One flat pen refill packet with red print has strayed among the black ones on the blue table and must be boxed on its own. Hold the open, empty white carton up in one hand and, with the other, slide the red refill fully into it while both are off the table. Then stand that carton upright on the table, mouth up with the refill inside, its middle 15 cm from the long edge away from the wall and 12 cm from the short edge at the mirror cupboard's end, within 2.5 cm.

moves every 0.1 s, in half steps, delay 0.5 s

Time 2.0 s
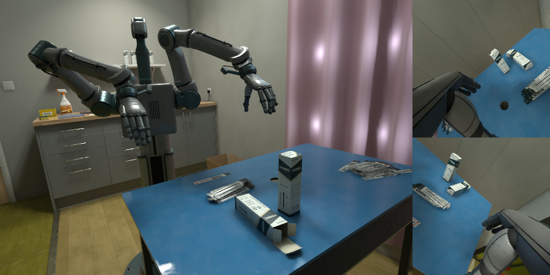C513 R445539434500600500550500414093t515490622i521603619m504605623r487605619l472601598e352467479 L544526466499600501450499586093t515510622i521397619m504395623r487394619l472398598e463449525

hold
Rm500499500
Ri498500500m500485501r500493502l500498501
Ri496500500m500461494r500464501l501481507
Ri495500500m501443477r501442485l504457503
Rm502450466r503441464l509441481
Rm502472471r504464462l509453467
Rm501490485r503485473
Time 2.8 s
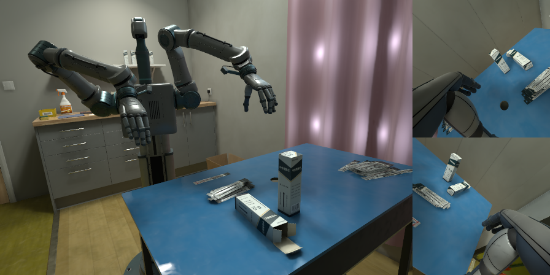C513 R445539434500600500550500414093t515490622i521603619m504601623r487604620l472601599e352467479 L544526466499600501450499586093t515510622i521397619m504395623r487394619l472398598e463449525

Rm501498494r501498490l503494489
Rt500501500i500499500r500499494l502499494 Lt500499500i500501500m500501500r500501500l500501500
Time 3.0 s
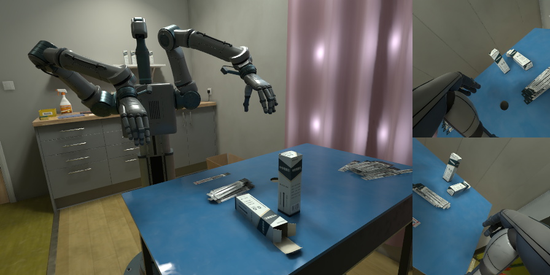C513 R445539434500600500550500414079t515490622i517603619m504564616r487568620l473580605e352467479 L544526466499600501450499586093t515510622i521397619m504395623r487394619l472398598e463449525

R508506502t500512500i499489503r500499497 L502506499503502497500t500488500i500511503m500512500r500512500l500508504
R517518506t500512500i499490503 L508514494508506492500i500510503r500512500
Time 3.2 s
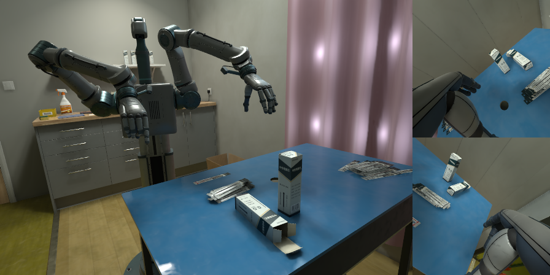C513 R445539434500600500550500414066t515490622i516603619m506539593r490535591l479539586e352467479 L544526466499600501450499586093t515510622i521397619m504395623r487394619l472398598e463449525

R530530511t500511500 L514520485514514485500t500489500m500511500r500511499
R542538514t500509495i500493499 L518526477517518479500t500495500m500505500r500503500l500505502
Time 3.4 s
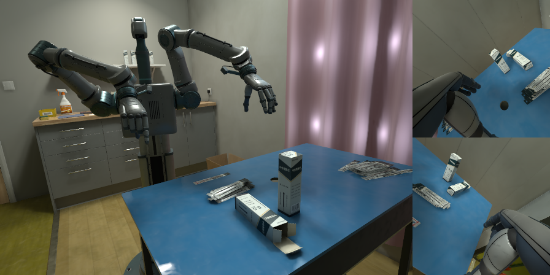C513 R445539434500600500550500414065t515490622i516603619m506537588r491532581l481533574e352467479 L544526466499600501450499586093t515510622i521397619m504395623r487394619l472398598e463449525

R546544515t500511487i500489489 L519526472516520477500t500497500i500504501m500503500r500502500l501500500
R547546517t500509487i501487484 L518526467514524475500t500489500i500506501m500503500l500502501
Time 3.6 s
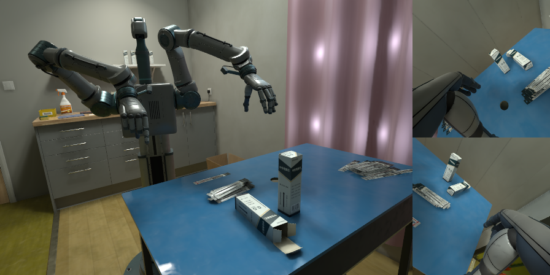C513 R446539434500600500550500414060t515494622i516600620m507537587r491532579l482533571e352467479 L544527466500600501450499587092t515506622i521400620m504399623r487398620l472401600e463449525

R547546519t501510489i501490486 L515524462510526474500t500499500i500501500m500501500l500500501
R545544517t501508494i501493494 L512520458507526477500t501485499i500508501m500505500r500501500l500502501e517506479
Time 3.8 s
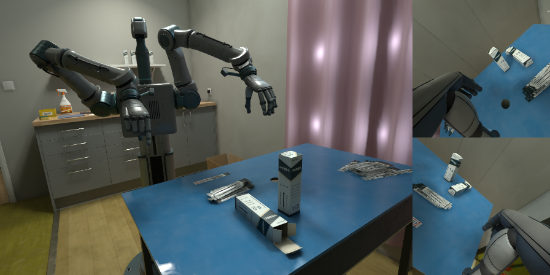C513 R450544435500600500550500414047t515503622i515593621m507537587r491531578l482533570e356467478 L546530464508599508456497590075t515497622i521407622m504408623r488408619l472406602e464449522

R545544517t501509497i501494499m500499498r500499498l501499499 L509518453505528479500t500504500i500499500m500499500e521504482
R547546517t500504498i500498499m500499500r500500499l500500501 L506518448503530478500t500506500e530500493
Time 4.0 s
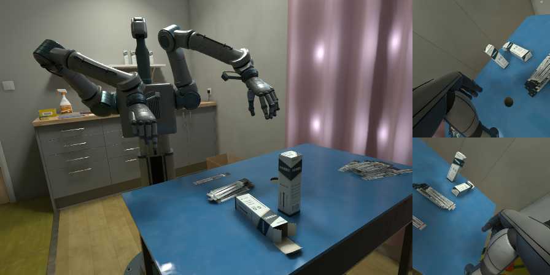C513 R454547436500600500550500414037t515510617i515587619m507537587r491531578l482533570e362467476 L548532462515598512461495592072t515496622i521408622m504409623r488408620l472408603e465451518

R547544517t500506498i501492496m500499499r500500499l501500500 L502514447501530480500e542494506
R547544517t501513496i503484493m500499496r500499496l501500497 L497512444498532481500e555492513
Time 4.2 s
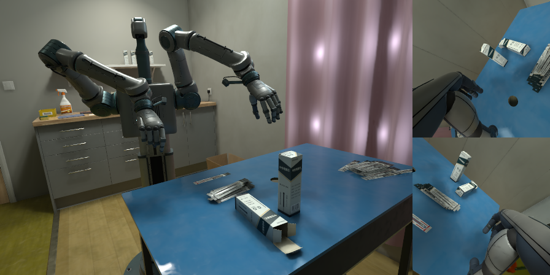C513 R460554439500600500550500414025t516517607i516578607m507537587r491531578l482533570e368468473 L551535457528595514472494596065t515491622i521411623m504411623r488409619l472408603e467451516

R547544517t500499499i500501500m500501501r500500501l500500501 L491512442495534485500e567490520
R547546517t500495501r500500501l500500502 L487514440495534487500
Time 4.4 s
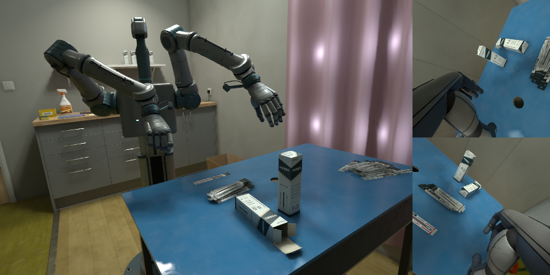C513 R464557440500600500550500414020t516521606i516575606m507536586r491531578l482532570e374469472 L552537453535593513480494598058t515486622i521414623m504413623r488409619l472409604e469452514

R547546517l500501502 L483514439495536487500
R545544517 L479514442494536490500
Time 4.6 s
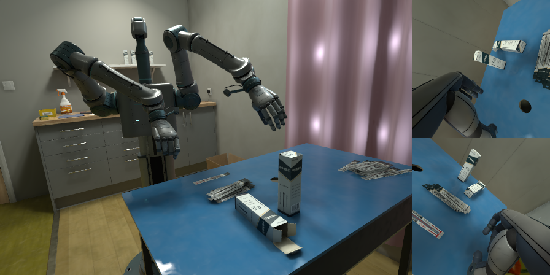C513 R470562442500600500550500414016t516524605i517573605m507536586r491531578l482532570e381471470 L552539447543590509490495599068t515494622i521411623m504410623r488409619l472409604e473452514

R542538516 L474514445494536492500
R532530512 L471512446494536492500
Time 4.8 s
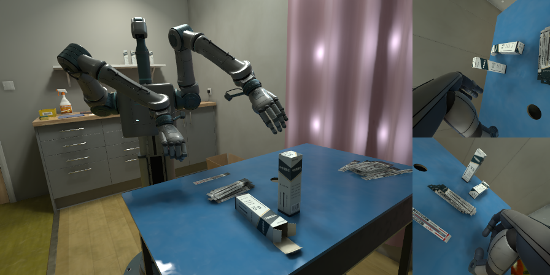C513 R476568444500600500550500414009t517527603i518568603m507536585r492531577l482532569e387474469 L551540439550586500506496600069t515495622i521410623m504410623r488409619l472409604e480451515

R519520506 L467514447493536494500
L464516451495536497500
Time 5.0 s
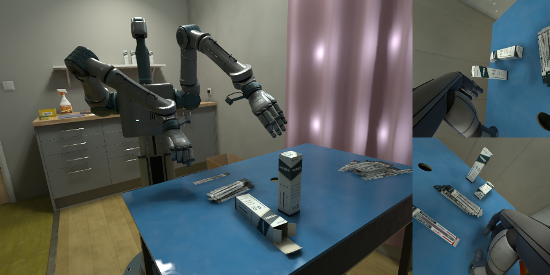C513 R480572446500600500550500414016t517524604i517573605m507537587r492531578l481532570e393477469 L550542433553585494516497599070t515495622i521410623m504410623r488409619l472409604e489451517

R500502500 L461518456496538499500
L460518460496538499500
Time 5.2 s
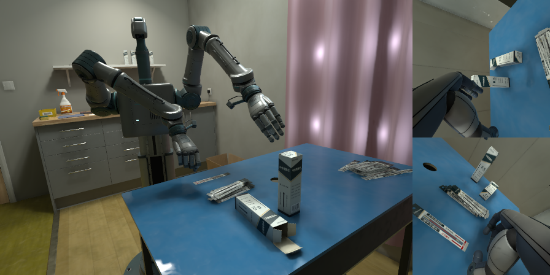C513 R485576448500600500550500414017t517523605i517573605m507537587r492531578l481533570e399480469 L547543427554583485529499596070t515495622i521410623m504410623r488409619l472409604e499452520

L460518462498538500500
L460520468500536500500e515524473
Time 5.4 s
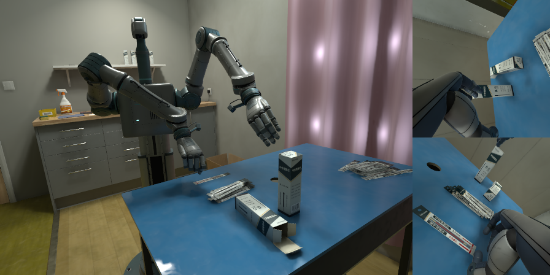C513 R487579448500600500550500414017t517523605i517573605m507537587r492531578l481533570e402482469 L544545421553581476542500591070t515495622i521410623m504410623r488409619l472409604e507455521

L462530469500536500500e512528466
L465540463502538500500e514540456
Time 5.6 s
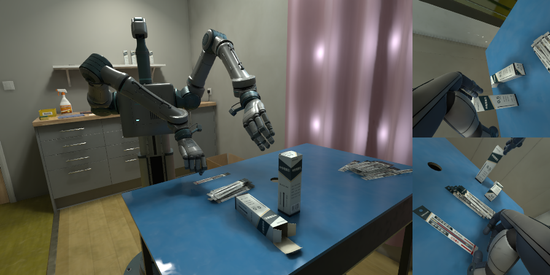C513 R487579448500600500550500414017t517523605i517573605m507537587r492531578l481533570e402482469 L539547415550580467554501584070t515495622i521410623m504410623r488409619l472409604e513459520

L471552456504538501500e513552443
L478564452504534501500e511562437
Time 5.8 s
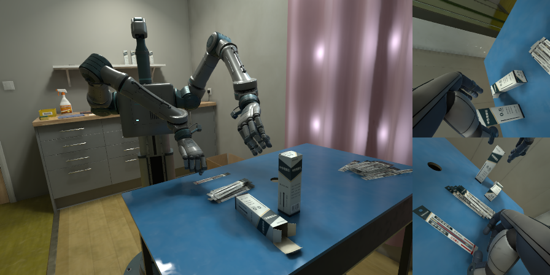C513 R487579448500600500550500414017t517523605i517573605m507537587r492531578l481533570e402482469 L534548411545580460566501575070t515495622i521410623m504410623r488409619l472409604e516462518

L486564456504528501500
L496556464502520500500
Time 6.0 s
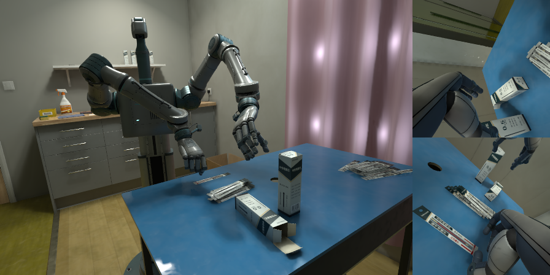C513 R487579448500600500550500414017t517523605i517573605m507537587r492531578l481533570e402482469 L530551407539580454575501566070t515495622i521410623m504410623r488409619l472409604e517465514

L501536478500512500500
L502516492500504500500
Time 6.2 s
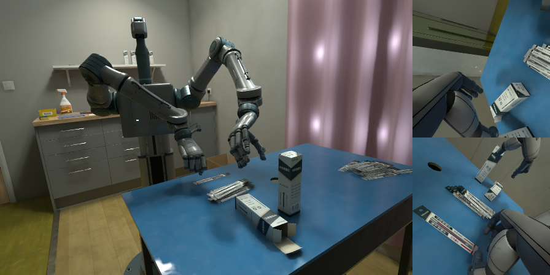C513 R487579448500600500550500414017t517523605i517573605m507537587r492531578l481533570e402482469 L526557402531581450584501554070t515495622i521410623m504410623r488409619l472409604e519470508

hold
hold
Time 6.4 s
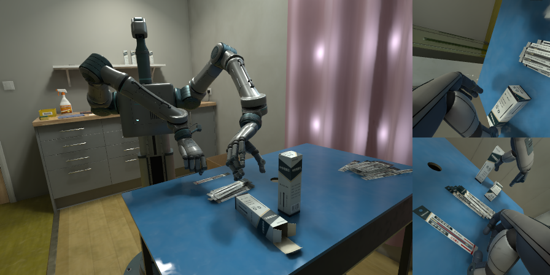C513 R487579448500600500550500414017t517523605i517573605m507537587r492531578l481533570e402482469 L524564397526582448590500544070t515495622i521410623m504410623r488409619l472409604e519477501

R500504500 L500502500
R500524500 L500518498
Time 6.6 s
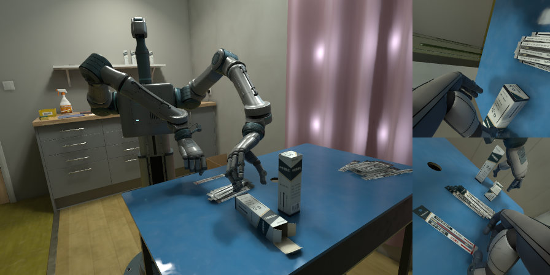C513 R487579448500600500550500414017t517523605i517573605m507537587r492531578l481533570e402482469 L524569395523582447592500540070t515495622i521410623m504410623r488409619l472409604e520482497

R502544499 L501538496
R502548499500502500500 L501548494500502500500
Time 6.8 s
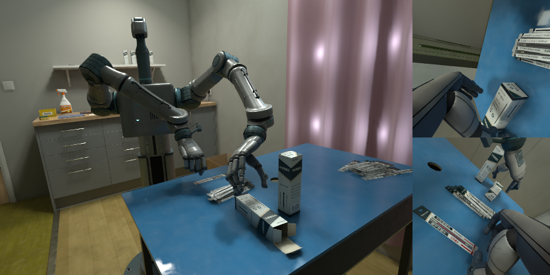C513 R487579448500600500550500414017t517523605i517573605m507537587r492531578l481533570e402482469 L524569395523582447592500539070t515495622i521410623m504410623r488409619l472409604e520483497

R500540498 L503548495t500494500i500505500m500505500r500505500l500504501
R500524500 L500546498
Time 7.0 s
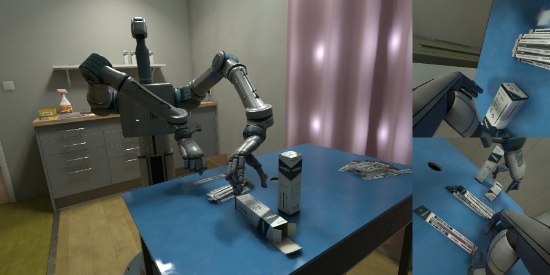C513 R487579448500600500550500414017t517523605i517573605m507537587r492531578l481533570e402482468 L524569395523582447592500540070t515495622i521410623m504410623r488409619l472409604e520483497

L500542498i500506500m500505500r500505500l500504501
L500526498i500505500m500505500r500505500l500505502
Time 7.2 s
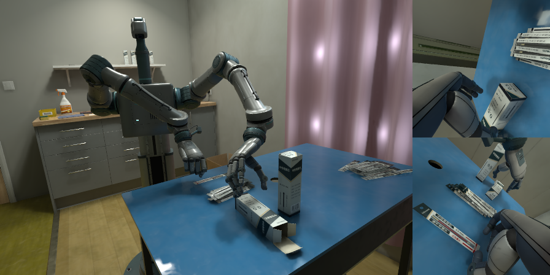C513 R487584448500600500550500414017t517523605i517573605m507537587r492531578l481533570e403485468 L524573394523582447592500540070t515495622i521410623m504410623r488409619l472409604e520485496

Ri500500501 Lm500505500r500505500
Ri500501502 L500502500t500499500l500500501
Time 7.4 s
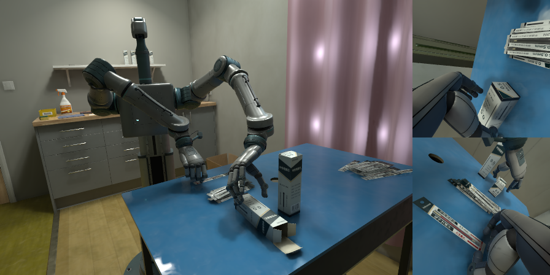C513 R487589448500600500550500413017t517523605i517573605m507537587r492531578l481533570e405488467 L524578394522582447592500539067t515494622i521412623m504411623r488411620l472410604e521489495

Rt501499500 Lt500497500l500501500
Rt501505500i500496502 Lt500499500i500503500m500501500r500506500l500507501
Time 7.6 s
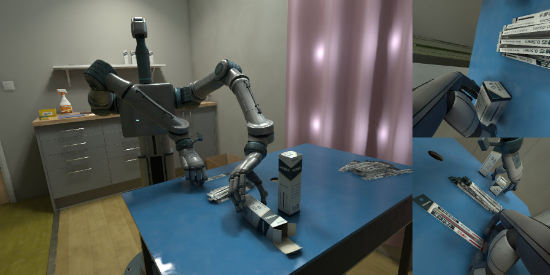C513 R487589448500600499549499413017t517523604i517573604m507537587r492531578l481533570e405488467 L524583393522582447592500539059t515490622i521416623m504415623r488414619l472413605e522493494

Ri500496501 Lt500496500i500506500m500505500r500505500l500503501
Ri500496501 Lt500496500i500506500m500505500r500505500
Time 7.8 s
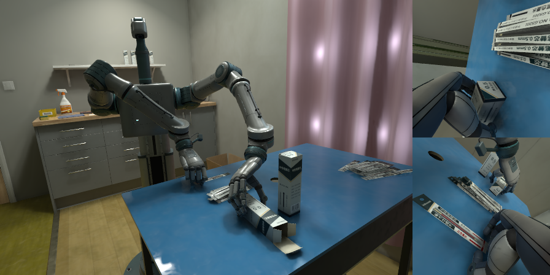C513 R487589448500600499549499413017t517523604i517573604m507537587r492531578l481533570e405488467 L524584393522582447592500539055t515489622i521419623m504418623r488418620l472417606e522493493

Ri501495500 Lt500495500i500505500m500506500r500505500l500510501
Rt500502500 Li500504500m500506500r500505500l500504501
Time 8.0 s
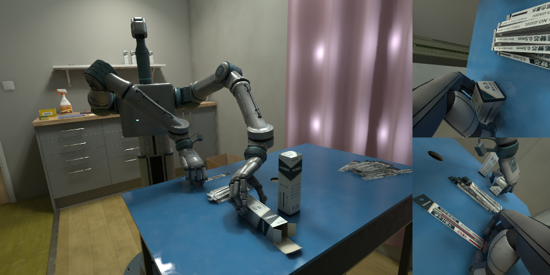C513 R487589448501600499549499413017t517523604i517573605m507537587r492531578l481533570e405488467 L524584394522582447592500539053t515488622i521419623m504419623r488419619l472416606e522494493

Ri501496500 Lt500497500i500504500m500506500r500505500l500505501
Rt500503500i500496500 Lt500501500i500504500m500506500r500505500l500506500
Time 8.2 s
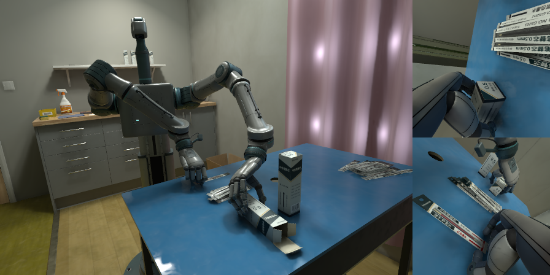C513 R488589448501600499549499413012t518527604i517570605m507537587r492531578l481533570e405488467 L524584393522582447592500539048t515486622i521423623m504422623r488423620l472420607e522493493

Rt500503500i500496500 Li500504500m500500499r500501500l500505500
Rt500503500i500496500 Lt500493499i500501500m500501499r500501500l500504500
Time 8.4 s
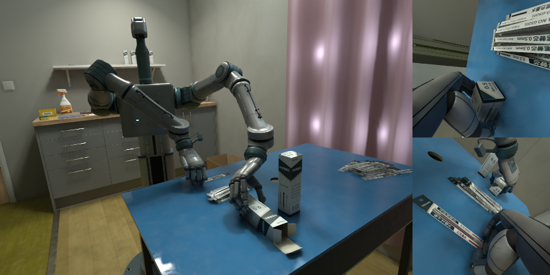C513 R488589448501600499549499413010t518528604i517568605m507537587r492531578l481533570e405488467 L524584393522582447592500539043t515483622i521426623m504425623r488426620l472422607e522494493

Rt500503500i500496500 Lt500487498i500501500r500502499
Rt500499500i500501501 Lt500489498m500503500
